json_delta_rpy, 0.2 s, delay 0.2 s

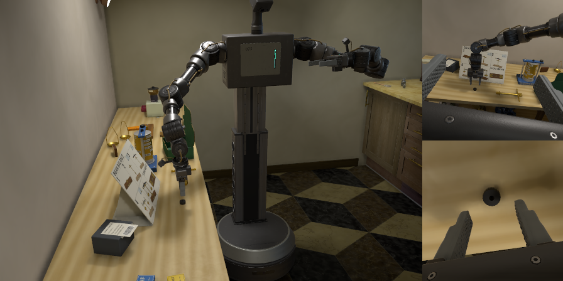R 546 -461 868, 0 0 -100, -100 -4 0, 54. L 454 170 1387, 1 -100 -7, -99 -1 -13, 110. Base. Camera 2006 -490 1637, -93 11 -35, 13 99 -3

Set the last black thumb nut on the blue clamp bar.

{"right": {"position": {"x": 0.1, "y": -0.2, "z": -10.1}}}
